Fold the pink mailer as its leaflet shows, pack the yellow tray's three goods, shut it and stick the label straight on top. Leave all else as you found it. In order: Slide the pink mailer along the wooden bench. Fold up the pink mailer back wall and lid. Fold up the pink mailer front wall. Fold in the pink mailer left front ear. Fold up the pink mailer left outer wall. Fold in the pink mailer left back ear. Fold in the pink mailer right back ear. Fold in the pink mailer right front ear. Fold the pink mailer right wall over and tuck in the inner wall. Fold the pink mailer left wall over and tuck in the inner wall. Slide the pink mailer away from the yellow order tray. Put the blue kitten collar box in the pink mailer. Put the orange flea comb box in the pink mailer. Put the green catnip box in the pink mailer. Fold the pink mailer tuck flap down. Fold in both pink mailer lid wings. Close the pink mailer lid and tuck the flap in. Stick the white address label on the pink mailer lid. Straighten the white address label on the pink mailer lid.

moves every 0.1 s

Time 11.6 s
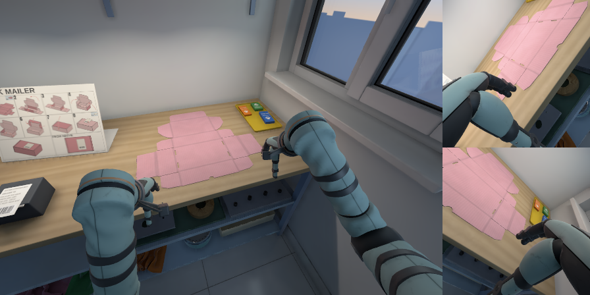C541 R535597344500600500487500599081t513490603i518589604m503590605e583602288 L455606313500600500513500401081t513510603i518411604m503410605e450623250 E493533

R499498499 L500499499
B504502501
L499498499 B515508502
B528515504
B539520505
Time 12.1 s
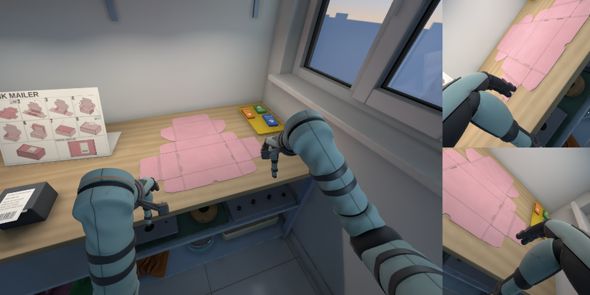C541 R534597346499600501487499599081t513490603i518589604m503590605e581602291 L454605314499600500513501401081t513510603i518411604m503410605e447623253 E493533

R495501505 B546524506
B548525507
B544523507
B536518505
B524512503
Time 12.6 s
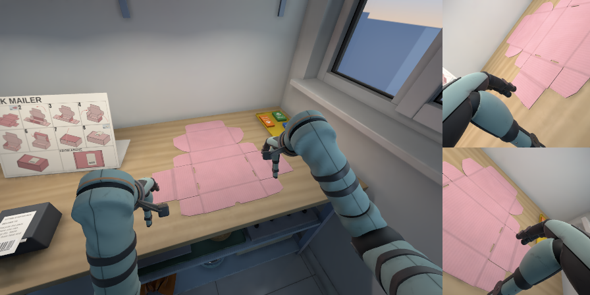C541 R536597343500600499487501599081t513490603i518589604m503590605e586601284 L455606312500600499513499401081t513510603i518411604m503410605e453622247 E493533

B511506502
hold
hold
hold
hold
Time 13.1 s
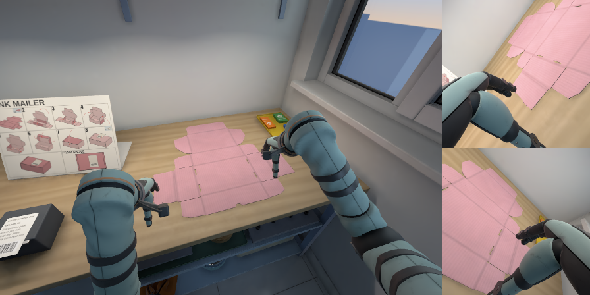C541 R535597344500600500487500599081t513490603i518589604m503590605e583602289 L454606313499600500513500401081t513510603i518411604m503410605e450623251 E493533

hold
hold
hold
hold
R500500498e506497502 L500501498
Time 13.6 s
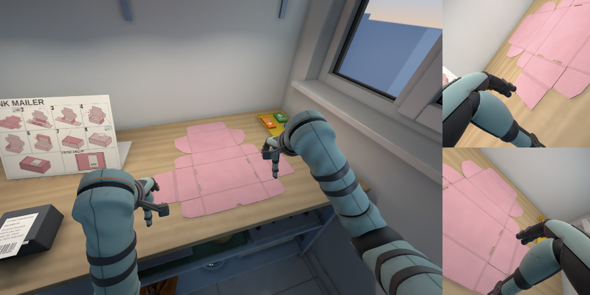C541 R535597344500600500487500599081t513490603i518589604m503590605e583601288 L455606313500600500513500401081t513510603i518411604m503410605e450623250 E493533

R499508500e523490506 L499508500e494509503
R499517501499500500500e534486510 L499517501499500500500e502518504
R500523501e535487511 L499524501e509524501
R500525500e531488509 L500532501498500500500e501528499
R500521498e524489509 L500534501497500499500e497528499
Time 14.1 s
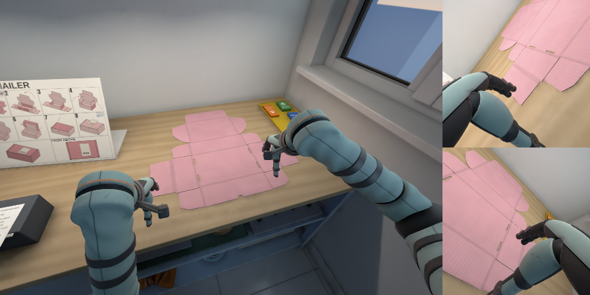C544 R536598339500600499487501599081t513490603i518589604m503590605e599584286 L455608307500600497513497401081t513510603i518411604m503410605e450621244 E493533

R499517497e520488509 L499533501497500499500e498527500
R499512498e516486510 L499527500497500500500e504524503
R499504498e513483509 L499515500e514518506
R500498498501500500500e508484505 Le511508505
hold
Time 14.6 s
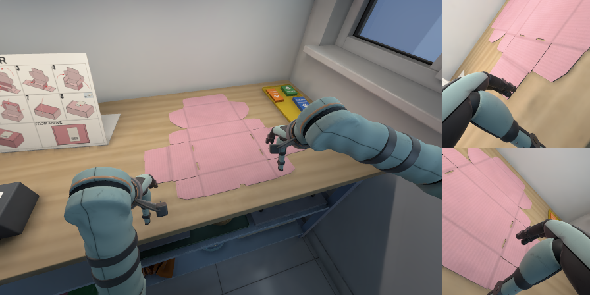C547 R537592332500600500487500599081t513490603i518589604m503590605e608565284 L456608302500600493513493401081t513510603i518411604m503410605e456621239 E493533

hold
hold
hold
R499499500 L500500501
L505498507501501499500
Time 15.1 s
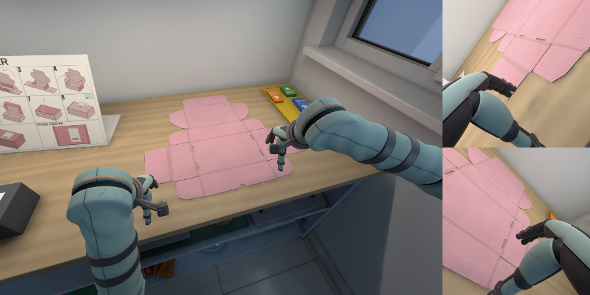C546 R537592332500600500487500599081t513490603i518589604m503590605e608565284 L457608303500600494512494401081t513510603i518411604m503410605e455622240 E493533

L514495518504504499500
L521493531506506499500
L525492543507506499500
L525491552509505499500
L519490559511504500500e455469544
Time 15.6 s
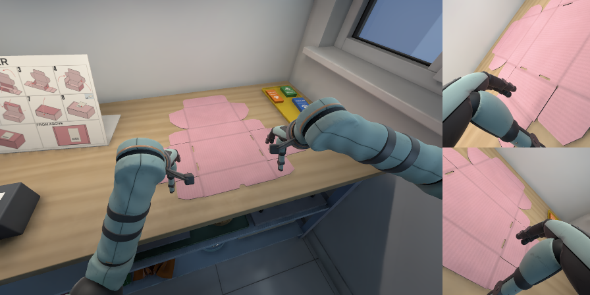C546 R537592332500600500487500599081t513490603i518589604m503590605e608565284 L469605326500600505503505400081t513510603i518411604m503410605e441616255 E493533

L507488566513501500500e449459545
L491483569515499500500e450452541
L476476569516497500500e455448534
L465469564517496500500e461449526
L461466554516496500500e468454517
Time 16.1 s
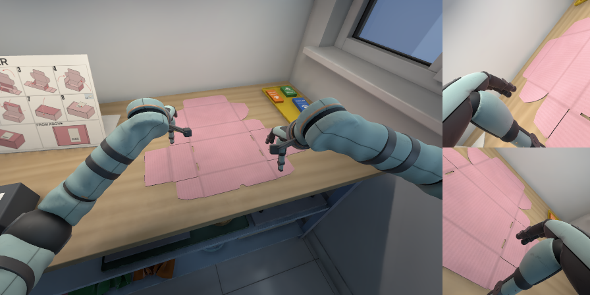C546 R537592332500600500487500599081t513490603i518589604m503590605e609565284 L461595360496596529507529404081t513510603i518411604m503410605e417590275 E493533

L463468541514496500500e476463511
L472475526510497500500e484474506
L485486512
L495494503502500499500
hold
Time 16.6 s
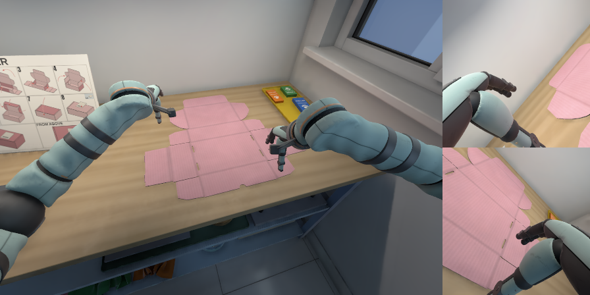C546 R537592332500600500487500599081t513490603i518589604m503590605e609565284 L449585374495591542511542410081t513510603i518411604m503410605e409578278 E493533

hold
hold
hold
L500498498
L500497497
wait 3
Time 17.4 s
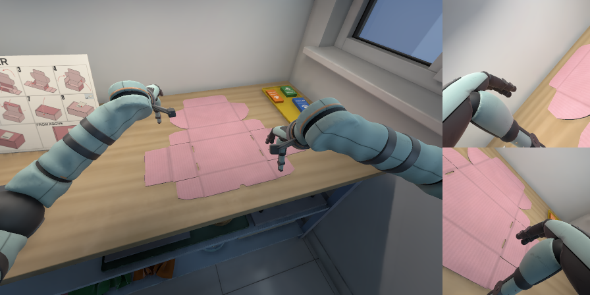C546 R537592332500600500487500599081t513490603i518589604m503590605e609565284 L449585373495591542511542410081t513510603i518411604m503410605e409578278 E493533

R499498500
R498496506500498501500
R496492518501496503500
R495488531502495504500
R495484542503493505500
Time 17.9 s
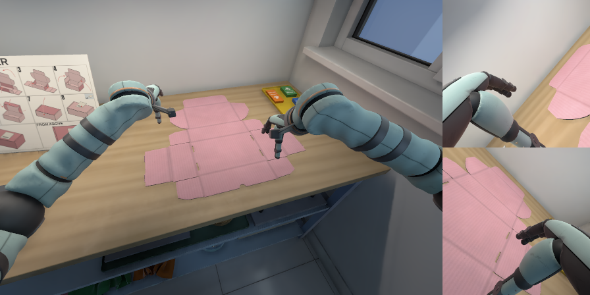C546 R535589343495600501481498598081t513490603i518589604m503590605e606566286 L449585374495591542511542410081t513510603i518411604m503410605e409578278 E493533

R496480552505490506500
R499478559508489507500
R504478563511490508500
R510481564513491507500
R515488562515492505500e472508514
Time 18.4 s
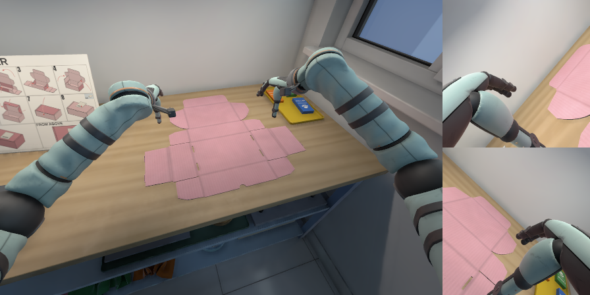C546 R536578377481597515464479591081t513490603i518589604m503590605e595568293 L449585373495591542511542410081t513510603i518411604m503410605e409578278 E493533

R517496557516494503500e471509513
R518504549515497501500e474507511
R518510540513499500500e476504509
R516513530510500498500e479503507
R512512520508501497500e483502506
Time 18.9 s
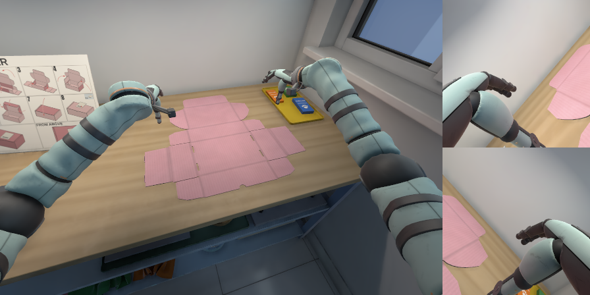C546 R545582400479592533459461583081t513490603i518589604m503590605e582571299 L449585373495591542511542410081t513510603i518411604m503410605e409578278 E493533

R507509511505501498500
R503504504503501499500
hold
hold
hold
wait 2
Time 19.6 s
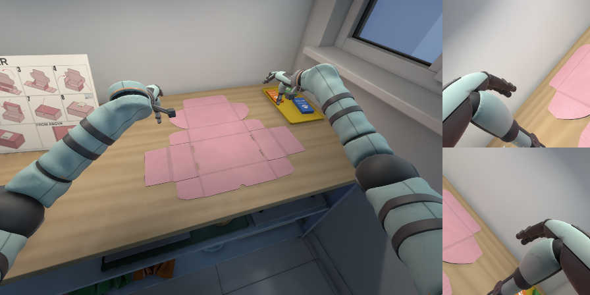C546 R547585404481591538459458581081t513490603i518589604m503590605e580572299 L449585373495591542511542410081t513510603i518411604m503410605e409578278 E493533

R499497497
R499496497
hold
hold
hold
R497515502 L499515504
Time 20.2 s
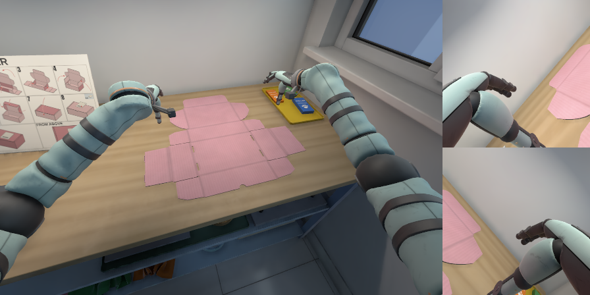C546 R547585404481591538459458581081t513490603i518589604m503590605e580572299 L449585373495591542511542410081t513510603i518411604m503410605e409578278 E493533

R495530506t500506502i500496501m500498500 L498530508t500494501i500504501m500502500
R496522504t500502501i500498501 L498522505t500498501i500502501
R499505500t500507502i500496501m500497500 L499506501t500492502i500506502m500505500
R500498497t500499500i500501500m500499500 Lt500501500i500499500m500501500
hold
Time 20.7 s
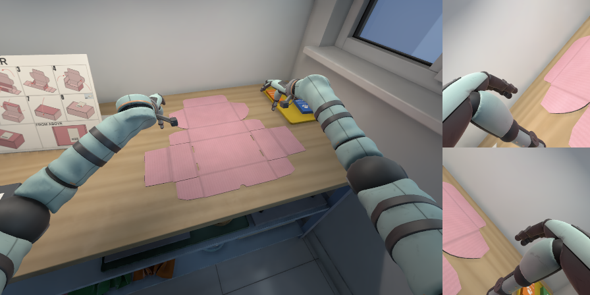C546 R546594406481591538459458581079t513494605i518586605m503587605e577574299 L448594376495591542511542410078t513505605i518415606m503414605e410582277 E493533

hold
hold
Lt500501500
L500498499
hold
hold
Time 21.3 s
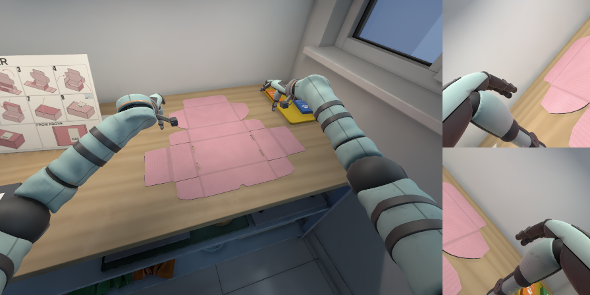C546 R545594406481591538459458581081t513492604i518587605m503587605e577574299 L448593376495591542511542410081t513508604i518413605m503413605e410582277 E493533

hold
R499510498 L500511499
R499523498 L500523499
R499527498 L501528499
R499526498 L501527499e503508497
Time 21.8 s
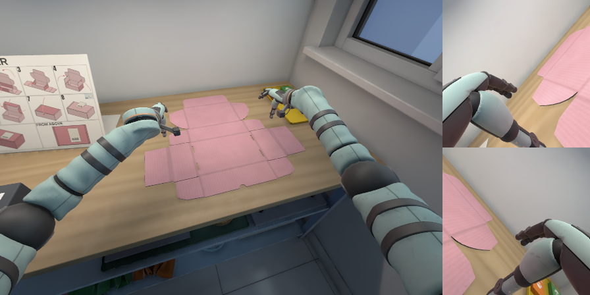C546 R545604406481591538459458581081t513492604i518587605m503587605e575577299 L449604376495591542511542410081t513508604i518413605m503413605e411585275 E493533

R499525497 L500525498e503507497
R499522497 L500523498e504507498
R498516497 L501517498
R499510497 L502511498
R497504493 L505504496
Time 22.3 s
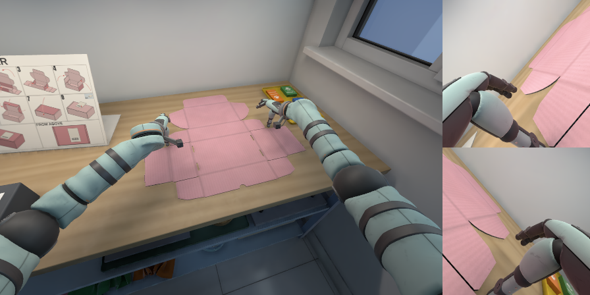C546 R545614406481591538459458581081t512492604i518587605m503587605e572580298 L450614376495591542511542410081t512508604i518413605m503413605e412589274 E493533

R495499486 L508500492
R499499476 L509500481
R504499467 L508500470
R505499462t503498500 L506500464t503504499
R505499461 L506500463e491515483
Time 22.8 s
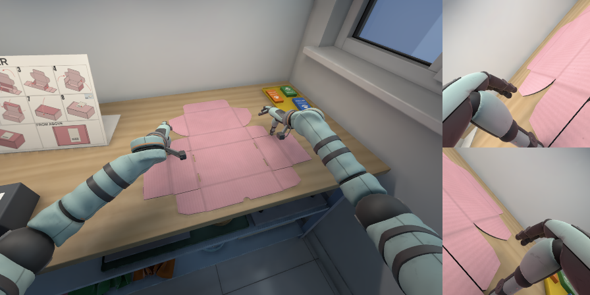C546 R546614391481591538459458581081t510494604i518587605m503587605e585591288 L454614363495591542510542410080t511506604i518413605m503413605e410595268 E493533

R504499462t504497499 L506500464t504505499e492513484
R504500463t504497499 L505500464e494514483
R505500463t504497499 L505500464t505504499e496515482
R505500463t505497499 L506500464t504504499e497514483
R505500464t505496499 L507500464t505504499e498514483
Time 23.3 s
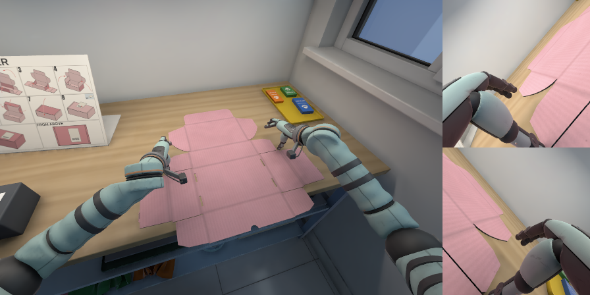C546 R549614372481591538459458581081t511493604i518587605m503587605e598599274 L457614344495591542510542410081t512508604i518413605m503413605e406603259 E493533

R505500464t505497500 L507500464e500514483
R505500463t505497500 L506500464e501514482
R505500465 L505500467500499500500e502513483
R502500478t506498499 L503500479
Rt506498499
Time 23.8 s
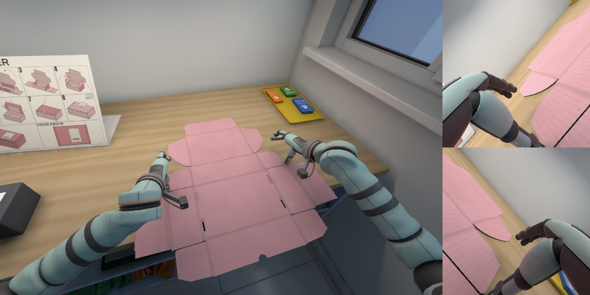C546 R552614357481591538459458581081t512491604i518587605m503587605e606602261 L460614329495591542511542410081t512509604i518413605m503413605e406610250 E493533

hold
R499500499500500500500 Lt505501499
Rt507499500
Rt507499500 L501500499t505500500
R499499500 L501500500t507500500 B499500500
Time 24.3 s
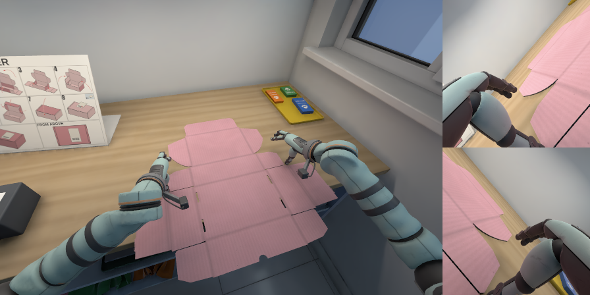C546 R552614357481591538458458581081t513491603i518587605m503587605e607601261 L460614329495591541511542410081t512510603i518413605m503413605e406610250 E493533

R499500502t507499499 L501500502t506500500 B497501500
R498500504t507500499 L500500504t508499500 B495501499
R498500506t508501499 L500500506 B493502499
R498499508t507502500 L501500508t508499500 B492502499
R498499510500500501500t505504501 L501500510t509498500 B490502498
